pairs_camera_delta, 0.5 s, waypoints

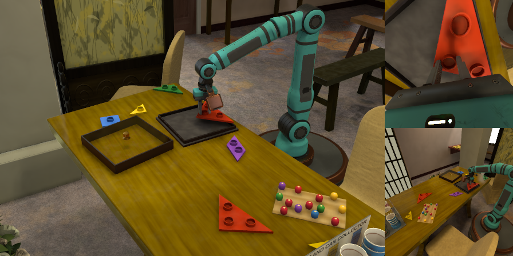R 61 -83 2043, 0 86 51, 97 -12 20, 35. Base. Camera 1041, 0 -86 -51

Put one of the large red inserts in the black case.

position x=+0 y=+10 z=+6 rotation rx=-0.5 ry=-0.4 rz=-0.2 grip=-8 | base forward=+0 left=+0 turn_left=+0.0
